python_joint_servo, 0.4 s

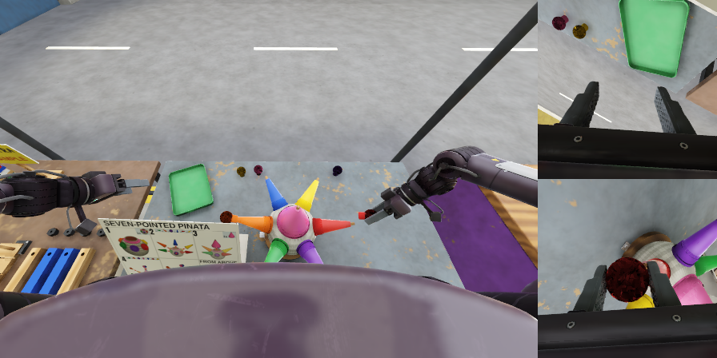R joints 91 79 -121 95 -64 33 -123, 343 -348 968, -21 54 -81, -68 51 52, 43. L joints 87 116 -98 126 -44 5 -65, 395 404 1088, 55 -26 -80, -14 91 -39, 62. Torso joints 861. Base. Head 0 57. Camera 123 0 1558, 54 0 -84, 0 -100 0
right.servo_j([1.596, 1.377, -2.107, 1.662, -1.119, 0.578, -2.153])
right.gripper.move(0.043)
left.servo_j([1.511, 2.024, -1.712, 2.208, -0.770, 0.081, -1.140])
left.gripper.move(0.062)
torso.move(0.861)
base.move(0.000, 0.000, 0.000)
head.move(-0.002, 1.002)

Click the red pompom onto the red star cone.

right.servo_j([1.569, 1.355, -2.145, 1.610, -1.134, 0.664, -2.536])
right.gripper.move(0.037)
